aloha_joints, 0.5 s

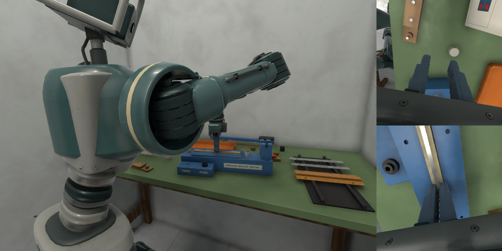R joints 104 18 -115 91 -76 70 -47, 467 -52 92, 0 0 -100, 91 42 0, 4. L joints 132 57 -126 128 -72 79 -18, 348 231 188, 0 1 -100, 99 17 0, 28. Torso joints 360. Base. Camera -208 -492 391, 73 65 -23, 65 -76 -6
[2.312, 0.996, -2.193, 2.230, -1.251, 1.376, -0.321, 0.25, 1.817, 0.310, -2.007, 1.594, -1.330, 1.219, -0.818, 0.04, 0.360, 0.000, 0.000, 0.000]

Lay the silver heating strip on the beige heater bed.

[2.312, 0.996, -2.193, 2.230, -1.251, 1.376, -0.321, 0.25, 1.817, 0.310, -2.007, 1.594, -1.330, 1.219, -0.818, 0.14, 0.360, 0.000, 0.000, 0.000]
